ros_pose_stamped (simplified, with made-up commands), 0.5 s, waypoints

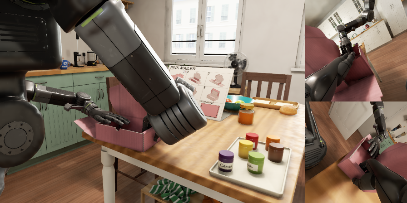R 451 -92 29, 17 1 -98, -22 97 -3, 3, tips 15 46 123, 21 65 124, 4 63 124, -12 62 121, -27 65 109. L 409 121 1, -5 -48 -88, -16 87 -47, 28, tips 51 -105 74, 26 -143 97, 4 -153 102, -18 -144 97, -40 -122 85. Base. Camera -186 -553 353, 78 58 -22, 60 -80 1
right_pose: {position: {x: 0.4507, y: -0.0916, z: 0.0294}, orientation: {x: -0.112, y: 0.990, z: -0.003, w: 0.087}}
right_gripper: {position: 0.0033}
right_thumb: {thumb_x: 0.0154, thumb_y: 0.0459, thumb_z: 0.1232}
right_index: {index_x: 0.0213, index_y: 0.0649, index_z: 0.1243}
right_middle: {middle_x: 0.0043, middle_y: 0.0634, middle_z: 0.1236}
right_ring: {ring_x: -0.0121, ring_y: 0.0618, ring_z: 0.1209}
right_little: {little_x: -0.0273, little_y: 0.0653, little_z: 0.1088}
left_pose: {position: {x: 0.4088, y: 0.1205, z: 0.0014}, orientation: {x: 0.072, y: -0.966, z: 0.244, w: 0.043}}
left_gripper: {position: 0.0282}
left_thumb: {thumb_x: 0.0506, thumb_y: -0.1051, thumb_z: 0.0742}
left_index: {index_x: 0.0264, index_y: -0.1431, index_z: 0.0972}
left_middle: {middle_x: 0.0043, middle_y: -0.1533, middle_z: 0.1018}
left_ring: {ring_x: -0.0178, ring_y: -0.1444, ring_z: 0.0972}
left_little: {little_x: -0.0402, little_y: -0.1225, little_z: 0.0853}
base: {forward: 0.0000, left: 0.0000, turn_left: 0.000}

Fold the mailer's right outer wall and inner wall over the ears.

right_pose: {position: {x: 0.4495, y: -0.0900, z: 0.0274}, orientation: {x: -0.115, y: 0.990, z: -0.003, w: 0.086}}
right_gripper: {position: 0.0005}
right_thumb: {thumb_x: 0.0181, thumb_y: 0.0741, thumb_z: 0.1074}
right_index: {index_x: 0.0207, index_y: 0.0514, index_z: 0.1197}
right_middle: {middle_x: 0.0048, middle_y: 0.0548, middle_z: 0.1199}
right_ring: {ring_x: -0.0121, ring_y: 0.0569, ring_z: 0.1189}
right_little: {little_x: -0.0273, little_y: 0.0649, little_z: 0.1084}
left_pose: {position: {x: 0.4008, y: 0.1145, z: 0.0414}, orientation: {x: 0.121, y: -0.960, z: 0.253, w: 0.013}}
left_gripper: {position: 0.0279}
left_thumb: {thumb_x: 0.0550, thumb_y: -0.1040, thumb_z: 0.0742}
left_index: {index_x: 0.0265, index_y: -0.1431, index_z: 0.0973}
left_middle: {middle_x: 0.0043, middle_y: -0.1529, middle_z: 0.1016}
left_ring: {ring_x: -0.0179, ring_y: -0.1444, ring_z: 0.0971}
left_little: {little_x: -0.0398, little_y: -0.1228, little_z: 0.0852}
base: {forward: -0.0001, left: 0.0000, turn_left: -0.001}
